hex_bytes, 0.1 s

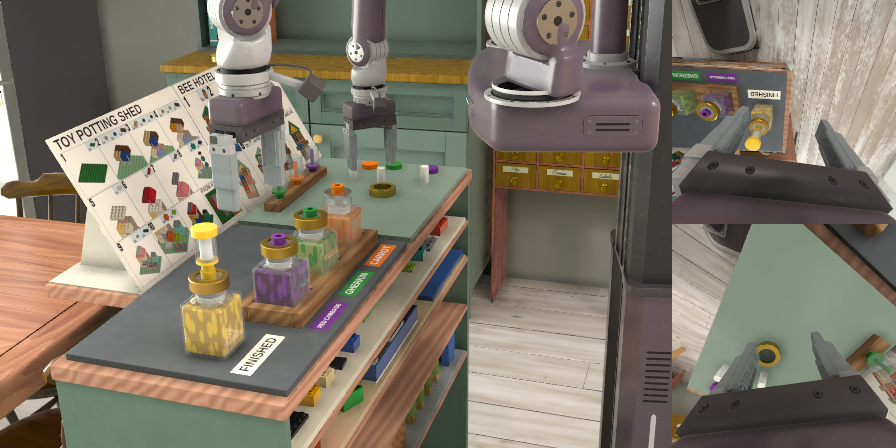R 47 565 1824, 0 100 -1, -93 0 -38, 74. L -122 379 1129, -1 100 0, -48 0 -88, 94. Base. Camera 1534, -2 36 93, 100 4 0

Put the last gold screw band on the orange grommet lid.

75C75785C7E67FC71737A800800800800800800000800800800
